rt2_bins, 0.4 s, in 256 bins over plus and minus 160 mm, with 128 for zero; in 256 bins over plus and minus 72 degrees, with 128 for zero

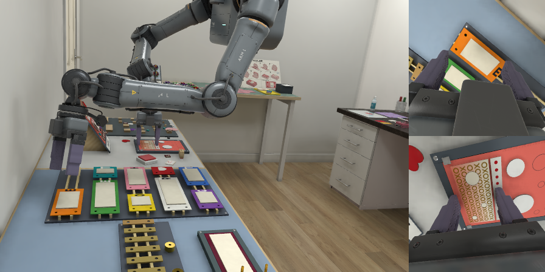R 305 -93 844, 0 0 -100, -100 1 0, 61. L 567 390 927, 13 30 -95, 45 -87 -21, 94. Base. Camera 475 1273 1276, -27 -92 -27, -96 25 10

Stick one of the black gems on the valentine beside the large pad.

0 125 124 147 128 128 128 103 128 128 128 128 128 128 0 128 128 128
